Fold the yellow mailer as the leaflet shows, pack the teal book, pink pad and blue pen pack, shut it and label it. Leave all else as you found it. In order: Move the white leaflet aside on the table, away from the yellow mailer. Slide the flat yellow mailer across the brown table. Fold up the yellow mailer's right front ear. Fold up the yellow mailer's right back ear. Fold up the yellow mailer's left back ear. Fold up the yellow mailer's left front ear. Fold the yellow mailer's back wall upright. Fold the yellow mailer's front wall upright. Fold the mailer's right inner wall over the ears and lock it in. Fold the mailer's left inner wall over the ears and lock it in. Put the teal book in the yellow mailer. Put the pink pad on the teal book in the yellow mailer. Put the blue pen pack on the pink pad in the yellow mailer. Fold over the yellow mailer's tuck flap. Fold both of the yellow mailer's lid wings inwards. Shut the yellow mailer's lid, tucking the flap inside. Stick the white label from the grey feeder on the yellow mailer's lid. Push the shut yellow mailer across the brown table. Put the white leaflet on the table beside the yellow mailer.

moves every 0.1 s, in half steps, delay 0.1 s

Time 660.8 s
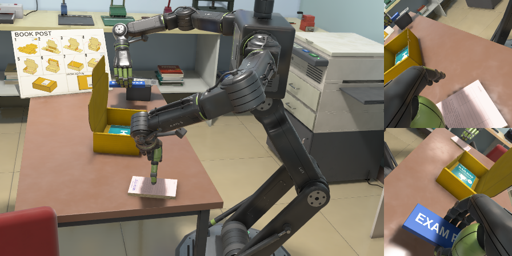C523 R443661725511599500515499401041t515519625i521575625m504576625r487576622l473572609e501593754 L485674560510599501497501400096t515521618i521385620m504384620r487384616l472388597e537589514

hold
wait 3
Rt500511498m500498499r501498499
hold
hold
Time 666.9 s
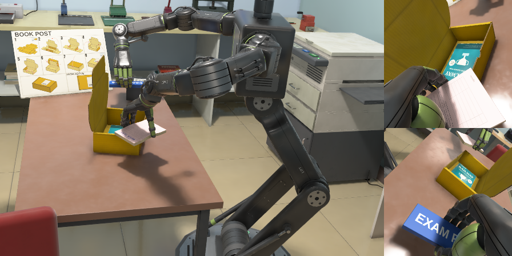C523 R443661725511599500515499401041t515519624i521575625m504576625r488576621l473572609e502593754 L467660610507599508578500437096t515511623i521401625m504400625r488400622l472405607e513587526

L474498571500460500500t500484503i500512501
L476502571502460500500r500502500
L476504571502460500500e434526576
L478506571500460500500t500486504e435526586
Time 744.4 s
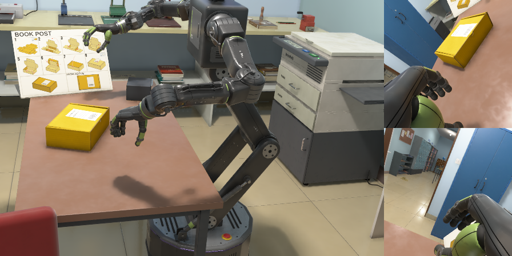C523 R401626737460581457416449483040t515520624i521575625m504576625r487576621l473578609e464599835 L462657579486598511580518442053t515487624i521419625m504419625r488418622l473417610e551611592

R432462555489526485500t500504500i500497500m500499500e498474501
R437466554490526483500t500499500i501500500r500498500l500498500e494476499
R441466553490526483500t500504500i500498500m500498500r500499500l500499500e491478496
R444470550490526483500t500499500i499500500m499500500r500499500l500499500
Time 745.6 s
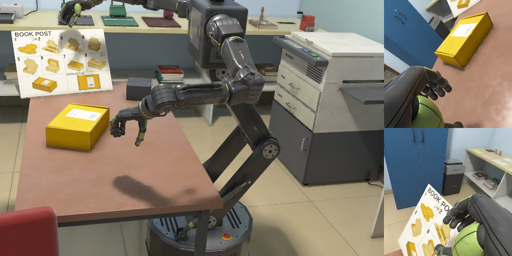C523 R367611767467586460412488547036t515521624i521572625m504572625r488573621l473575609e458589831 L462657579486598511580518442053t515487624i521419625m504419625r488418622l473417610e551611592

R472494544488530481500
R473492543488532482500
R473494543490532483500e477486478
R473494543490530481500e480482472
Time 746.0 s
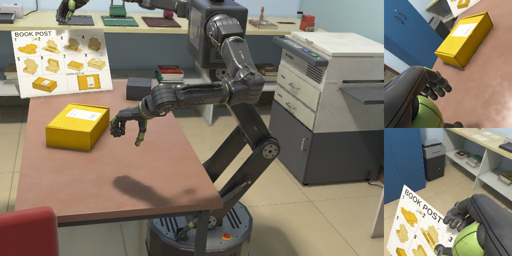C523 R361610776470586459425505566036t515521624i521572625m504572625r488573621l473574609e453588827 L462657579486598511580518442053t515487624i521419625m504419625r488418622l473417610e551611592

R475494543488530481500
R475496543488530481500
R473494543488530482500
R473496541490530483500
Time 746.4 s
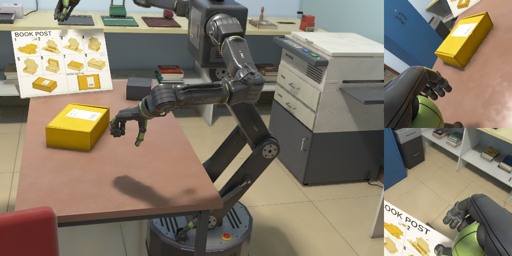C523 R355609785474587458443521580036t515521624i521572625m504572625r488572621l473574609e449585820 L462657579486598511580518442053t515487624i521419625m504419625r488418622l473417610e551611592

R479502534492526483500
R488512522493522486500
R499528504496514493500
R509538490
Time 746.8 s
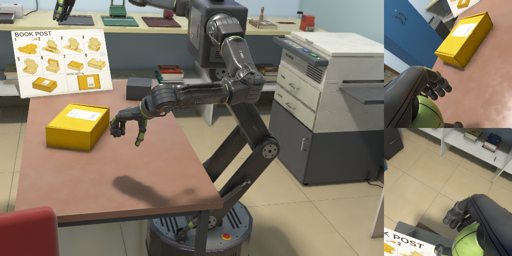C523 R350611791476587457461532587036t515521624i521572625m504572625r488573621l473574609e443582812 L462657579486598511580518442053t515487624i521419625m504419625r488418622l473417610e551611592

R511528490
R505510497
R502500500
hold
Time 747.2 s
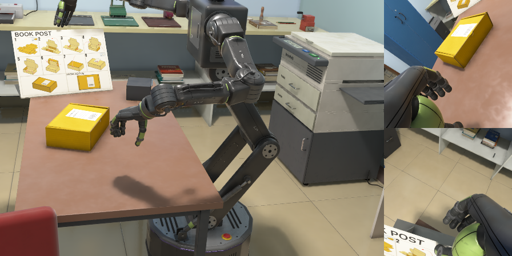C523 R352616789476587458462532587036t515521624i521572625m504572625r488572621l473574609e444585813 L462657579486598511580518442053t515487624i521419625m504419625r488418622l473417610e551611592

R502500500r500499500l500499500
R503514495498500500500t500506499i500497499m500498499
R507530487t500504500i500496500m500496500r500497500l500497500
R508538484t500508499i500496500m500498500
R511538482t500501501m500497501r500496500l500496500
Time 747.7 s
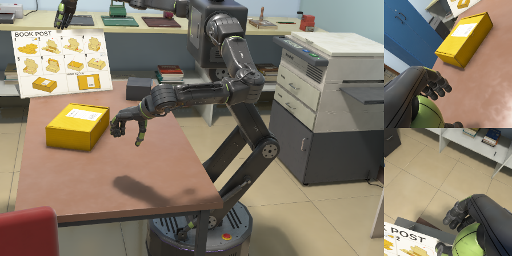C523 R352620787476587457462533587030t515525624i521570625m504570625r488571621l473573609e444587813 L462657579486598511580518442053t515487624i521419625m504419625r488418622l473417610e551611592

R513538481t500501500m500499500r500496500l500496500
R513536483t501512497i500493499m500495499e503508505
R508520492t500505499i500498500m500498499r500499500e501502502
R504506499t501514496i500493498m500495499
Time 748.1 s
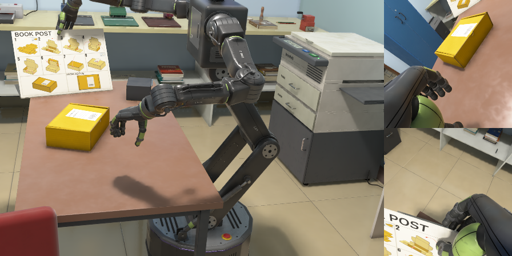C523 R354628783476587457462533587022t516530623i521566625m504567625r488566621l473568609e445590815 L462657579486598511580518442053t515487624i521419625m504419625r488418622l473417610e551611592

Rt500499501i500499500m500499500
Rt499497502i500498501m500497501r500495500l500495500
Rt499490503m500497501
Ri500497501m500496501r500495500l500495500
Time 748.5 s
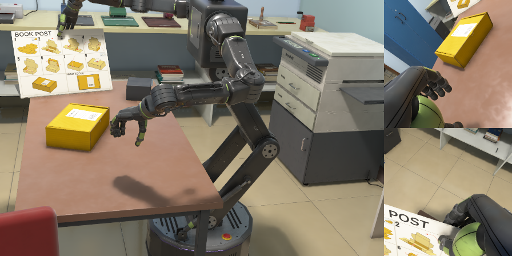C523 R354629782476587457462533587013t516535623i521562625m504564625r488565621l473567609e445590815 L462657579486598511580518442053t515487624i521419625m504419625r488418622l473417610e551611592

Ri500495500m500495500r500495500l500495500
Ri500494500m500495500r500495500l500495500
Ri500494500m500494500r500495500l500495500
Ri500494500m500495500r500495500l500495500
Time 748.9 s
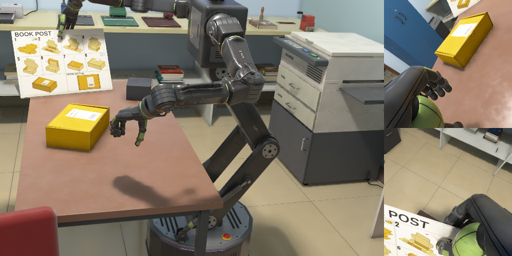C523 R354629782476587457462533587015t515528625i521557626m504558626r488558622l473560609e445590815 L462657579486598511580518442053t515487624i521419625m504419625r488418622l473417610e551611592

Ri500495500m500494500r500495500l500495500
Rt501511498i500495498m500498499r500496500l500496500
Rt502522493i500490495m500496497r500495500l500495500
Rt503531487i499486492m500494495r500496500
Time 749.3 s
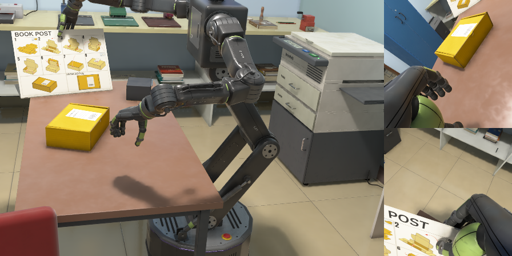C523 R354629783476587457462533587006t515530624i521551626m504552626r487552622l473554609e445590815 L462657579486598511580518442053t515487624i521419625m504419625r488418622l473417610e551611592

Rt503528487i499485492m501494496r501495498l501497499
Ri499483492m501493497r501494497l501497499
Ri500482492r501494497
hold
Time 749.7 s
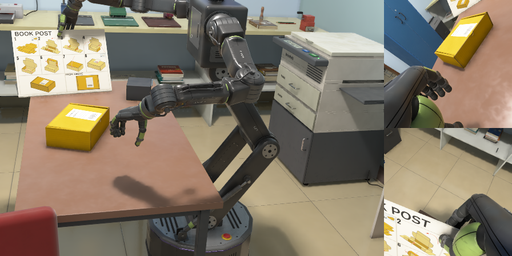C523 R354629782476587457462533587000t515539622i518551624m505551624r488550622l472551609e445591815 L462657579486598511580518442053t515487624i521419625m504419625r488418622l473417610e551611592

Ri500482491
hold
hold
hold
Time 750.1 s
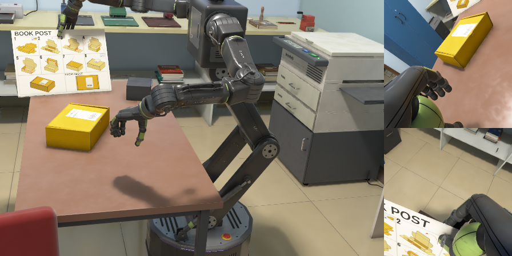C523 R354629783476587457462533587000t516538623i521550625m505550624r487549621l473550609e445591815 L462657579486598511580518442053t515487624i521419625m504419625r488418622l473417610e551611592

hold
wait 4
R505482495
R509468490
R512462485
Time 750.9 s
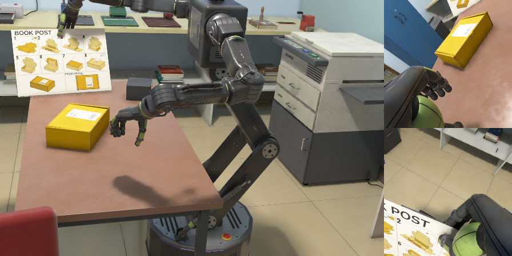C523 R355627782476587457462533587000t516538623i521550625m505550624r487549621l473550609e445590815 L462657579486598511580518442053t515487624i521419625m504419625r488418622l473417610e551611592

R513460483
R516458477
R518458471
R521458468
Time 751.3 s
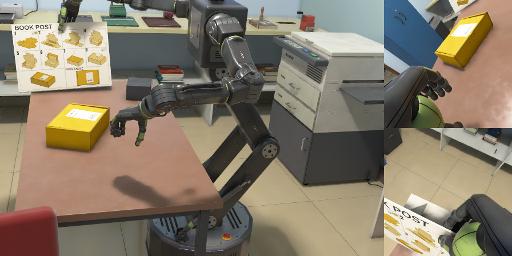C523 R357620777476587457462532587000t516537623i521550625m505550624r487548621l473549609e444587814 L462657579486598511580518442053t515487624i521419625m504419625r488418622l473417610e551611592

R522456464
R524456463
R523458465
R516472479
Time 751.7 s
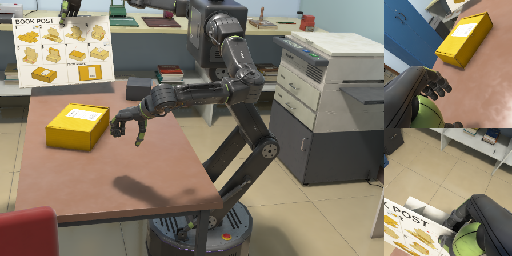C523 R362611769476587457462532587000t516537623i521550625m505549624r487548621l473549609e443584812 L462657579486598511580518442053t515487624i521419625m504419625r488418622l473417610e551611592

hold
hold
hold
hold
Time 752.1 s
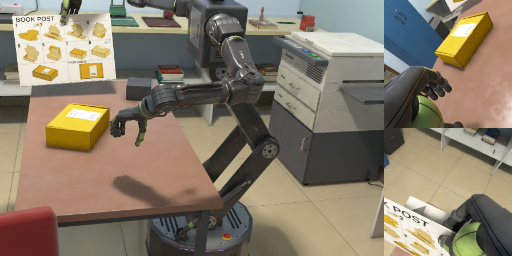C523 R363609767476587457462532587000t516537623i521550625m505549624r487548621l473549609e442583810 L462657579486598511580518442053t515487624i521419625m504419625r488418622l473417610e551611592

hold
R503498505
hold
hold
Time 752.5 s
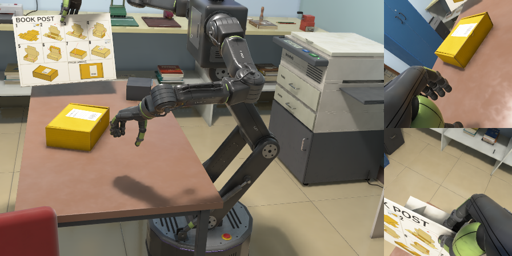C523 R363609767476587457462532587000t516537623i521550625m505549624r487548621l473549609e442583811 L462657579486598511580518442053t515487624i521419625m504419625r488418622l473417610e551611592

hold
R519476488500494500500
R534458472500488500500e502480500
R542448463498486500500e500476498
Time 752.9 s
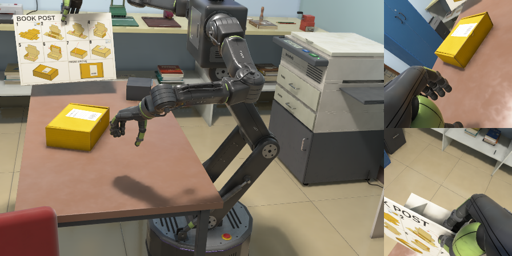C523 R365606765477587456460532586000t516537623i521550625m505549624r487548621l473549609e442583811 L462657579486598511580518442053t515487624i521419625m504419625r488418622l473417610e551611592

R543452461498484500500e499480496
R545458460500482500500e499484496
R546466456500480500500e499488496
R549476453498478500500e500492498
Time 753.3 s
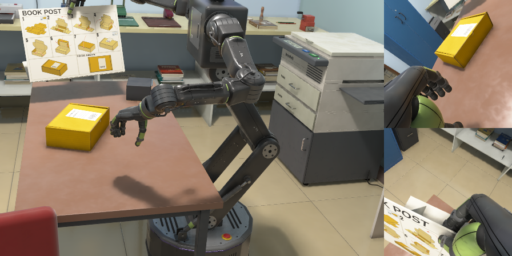C523 R374598756483587454450532580000t516537623i521550625m505549624r488548621l473549609e443579811 L462657579486598511580518442053t515487624i521419625m504419625r488418622l473417610e552611592

R555482448498474500500
R558490445498472500500
R559492439498470500500
R561498439498470500500
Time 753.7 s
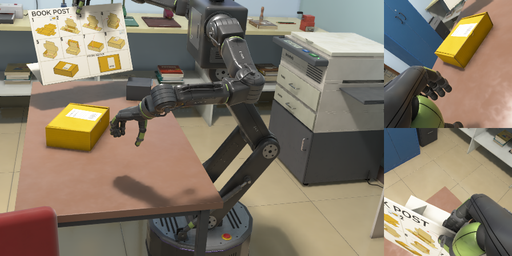C523 R386595744492587451435533569000t516537623i521550625m505549624r488548621l473549609e443578810 L462657579486598511580518442053t515487624i521419625m504419625r488418622l473417610e551611592

R561498439500470500500
R561498439500470500500
R561498439498470500500
R561498437499470498500e489496477
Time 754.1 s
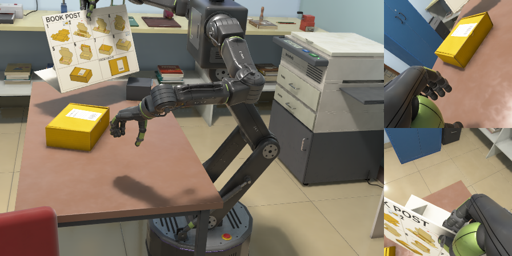C523 R401595728504587450420532550000t516537623i521550625m505549624r488548621l473549609e440579806 L462657579486598511580518442053t515487624i521419625m504419625r488418622l473417610e551611592

R559498439499470498500t501526488m500495498e489494472
R560496437498470500500e488494468
R561498439498470500500
R561498439500470500500
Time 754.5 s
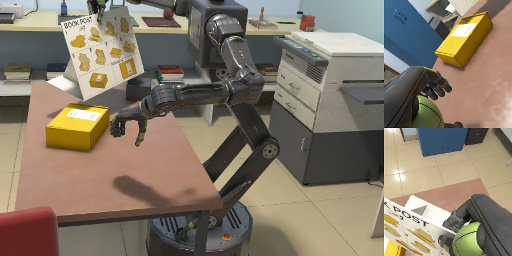C523 R413595716514586451412533534000t516537623i521550625m505549624r488548621l473549609e439578802 L462657579486598511580518442053t515487624i521419625m504419625r488418622l473417610e551611592

R561498439498470500500
R561496437498470500500
R560498437498470500500
R560498437500470500500
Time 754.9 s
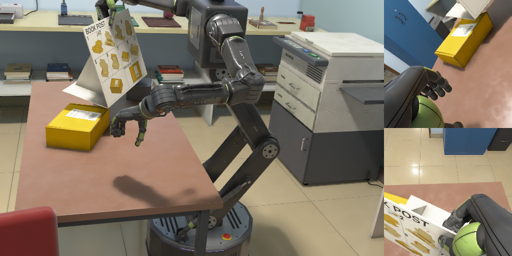C523 R427595701525586456406533511000t516537623i521550625m504549624r488548621l473549609e435577790 L462657579486598511580518442053t515487624i521419625m504419625r488418622l473417610e551611592

R561498437500470500500
R561496439498472500500
R561498439498472500500
R559502441498472500500
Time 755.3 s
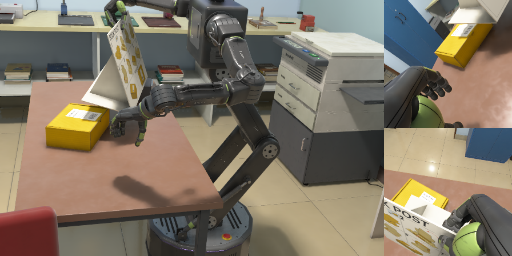C523 R439596688533586461406533493000t516537623i521550625m504549624r488548621l473549609e434577781 L462657579486598511580518442053t515487624i521419625m504419625r488418622l473417610e551611592

R555504446498474500500e500498444
R552508451498478500500e502494451
R550514457500480500500e504498453
R549520461500482500500e504508452
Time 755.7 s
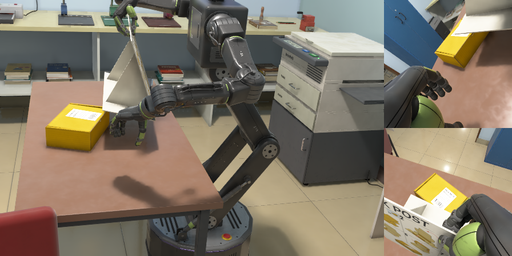C523 R451598677540586467409533475000t516537623i521549625m504549624r488548621l473549609e434576769 L462657578486598511580518442053t515487624i521419625m504419625r488418622l473417610e552611592

R546522466498486500500
R542528472498488500500
R539534477500490500500
R538534479500492500500
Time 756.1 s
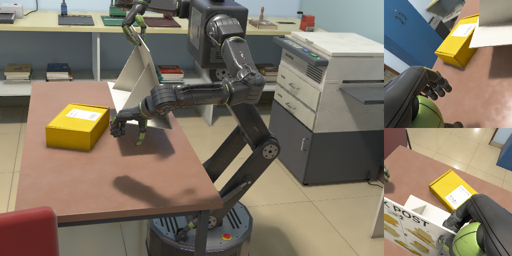C523 R460604669543586472412533466000t516537623i521549625m504549624r488548621l473549609e434579761 L462657578486598511580518442053t515487624i521419625m504419625r488418622l473417610e552611592

R538534481498492500500
R538534481498492500500
R536532482500492500500
R523518489
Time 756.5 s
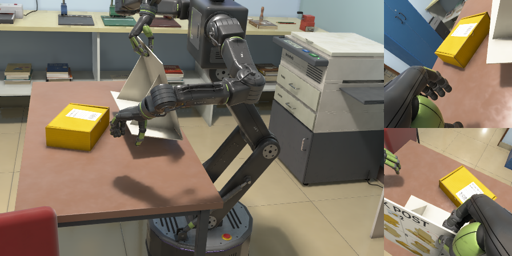C523 R468612664545585474414533460000t516537623i521549625m504549624r488548621l473549609e435583755 L462657579486598511580518442053t515487624i521419625m504419625r488418622l473417610e552611592

hold
R501498504
hold
hold
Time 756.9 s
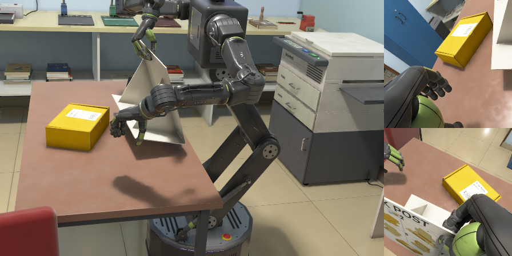C523 R470614663545586475415533459000t516537623i521549625m504549624r488548621l473549609e436585753 L462657579486598511580518442053t515487624i521419625m504419625r488418622l473417610e552611592

hold
R502508500
R502522500499498498500
R502528500
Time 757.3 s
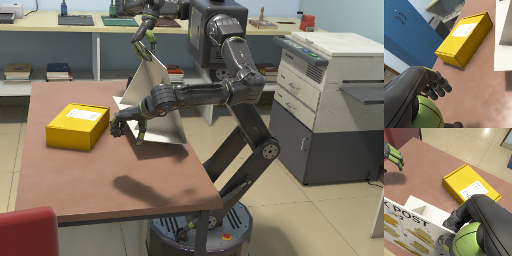C523 R470616663545586475415533459000t516537623i521549625m504549624r488548621l473549609e436585753 L462657579486598511580518442053t515487624i521419625m504419625r488418622l473417610e552611592

R500526500
R498524500501500496500
R492524498501500494500
R483520496502500490500
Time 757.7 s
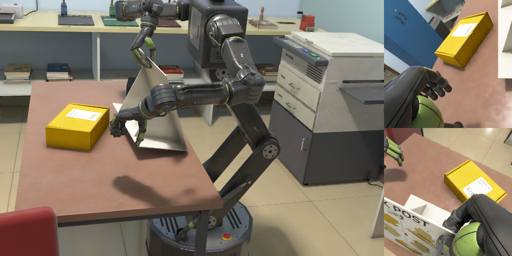C523 R470622662548584475416535458000t516537623i521549625m504549624r488548621l473549609e435590753 L462657579486598511580518442053t515487624i521419625m504419625r488418622l473417610e552611592

R475516492503500488500
R473512491505500489500
R475510494505500489500
R479510495504500491500
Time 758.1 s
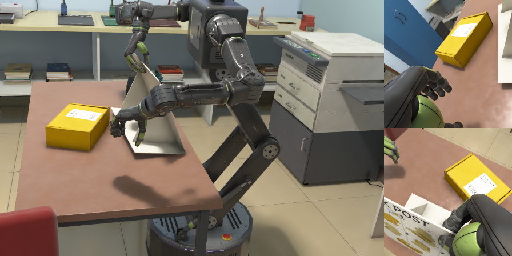C523 R465626660554581477419543459000t516537623i521549625m504549624r488548621l473549609e436594754 L462657579486598511580518442053t515487624i521419625m504419625r488418622l473417610e552611592

R483510496502500492500
R486508497502500492500
R486508497502500492500
R486508497504500493500
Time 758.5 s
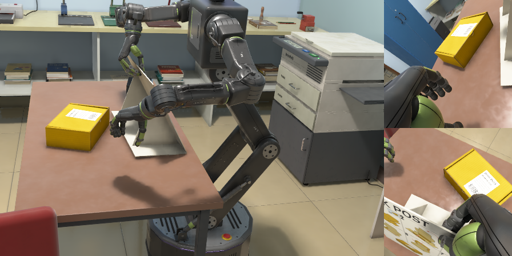C523 R461628659559578479422549460000t516537623i521549625m504549624r488548621l473549609e436596753 L462657579486598511580518442053t515487624i521419625m504419625r488418622l473417610e552611592

R486508497504500493500
hold
hold
hold
